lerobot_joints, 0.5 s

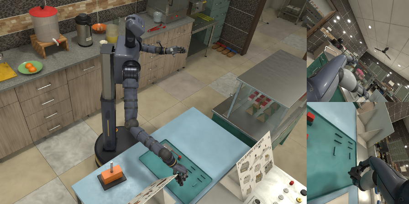R joints 2 42 39 63 -130 54 112, 420 -737 878, 6 -42 -91, 99 13 1, 14, tips 15 31 124, 25 59 126, 7 61 125, -9 40 60, -20 37 55. L joints -32 53 17 120 23 19 109, 463 313 1170, 50 -86 8, -80 -50 -33, 96, tips 15 12 123, 21 -106 124, 4 -106 125, -13 -107 122, -28 -104 102. Torso joints 796. Base. Camera 115 -1612 2308, 7 74 -67, 100 -1 9
{"right_j1.pos": 2.3, "right_j2.pos": 41.6, "right_j3.pos": 38.6, "right_j4.pos": 63.4, "right_j5.pos": -129.7, "right_j6.pos": 53.8, "right_j7.pos": 112.2, "right_grip.pos": 14, "right_thumb_x.pos": 14.9, "right_thumb_y.pos": 31.3, "right_thumb_z.pos": 124.2, "right_index_x.pos": 24.5, "right_index_y.pos": 59.3, "right_index_z.pos": 125.7, "right_middle_x.pos": 7.0, "right_middle_y.pos": 60.6, "right_middle_z.pos": 125.1, "right_ring_x.pos": -9.4, "right_ring_y.pos": 40.3, "right_ring_z.pos": 59.7, "right_little_x.pos": -19.6, "right_little_y.pos": 37.4, "right_little_z.pos": 55.5, "left_j1.pos": -32.3, "left_j2.pos": 52.8, "left_j3.pos": 17.2, "left_j4.pos": 120.1, "left_j5.pos": 22.8, "left_j6.pos": 18.7, "left_j7.pos": 109.0, "left_grip.pos": 100, "left_thumb_x.pos": 15.0, "left_thumb_y.pos": 12.0, "left_thumb_z.pos": 123.1, "left_index_x.pos": 21.1, "left_index_y.pos": -105.6, "left_index_z.pos": 124.2, "left_middle_x.pos": 4.0, "left_middle_y.pos": -106.2, "left_middle_z.pos": 125.3, "left_ring_x.pos": -12.6, "left_ring_y.pos": -106.9, "left_ring_z.pos": 121.5, "left_little_x.pos": -28.1, "left_little_y.pos": -104.4, "left_little_z.pos": 102.2, "t1.pos": 795.7, "forward.pos": 0.0, "left.pos": 0.0, "turn_left.pos": 0.0}

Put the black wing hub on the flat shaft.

{"right_j1.pos": -11.4, "right_j2.pos": 32.8, "right_j3.pos": 49.7, "right_j4.pos": 89.8, "right_j5.pos": -137.2, "right_j6.pos": 61.5, "right_j7.pos": 131.8, "right_grip.pos": 0, "right_thumb_x.pos": 17.8, "right_thumb_y.pos": 52.4, "right_thumb_z.pos": 117.1, "right_index_x.pos": 22.4, "right_index_y.pos": 49.0, "right_index_z.pos": 122.0, "right_middle_x.pos": 5.6, "right_middle_y.pos": 51.9, "right_middle_z.pos": 121.6, "right_ring_x.pos": -9.6, "right_ring_y.pos": 40.4, "right_ring_z.pos": 59.3, "right_little_x.pos": -19.1, "right_little_y.pos": 38.1, "right_little_z.pos": 55.0, "left_j1.pos": -32.3, "left_j2.pos": 52.8, "left_j3.pos": 17.2, "left_j4.pos": 120.1, "left_j5.pos": 22.8, "left_j6.pos": 18.7, "left_j7.pos": 109.0, "left_grip.pos": 100, "left_thumb_x.pos": 15.0, "left_thumb_y.pos": 12.0, "left_thumb_z.pos": 123.1, "left_index_x.pos": 21.1, "left_index_y.pos": -105.6, "left_index_z.pos": 124.2, "left_middle_x.pos": 4.0, "left_middle_y.pos": -106.2, "left_middle_z.pos": 125.3, "left_ring_x.pos": -12.6, "left_ring_y.pos": -106.9, "left_ring_z.pos": 121.5, "left_little_x.pos": -28.2, "left_little_y.pos": -104.4, "left_little_z.pos": 102.2, "t1.pos": 795.7, "forward.pos": -0.2, "left.pos": 0.0, "turn_left.pos": 0.0}
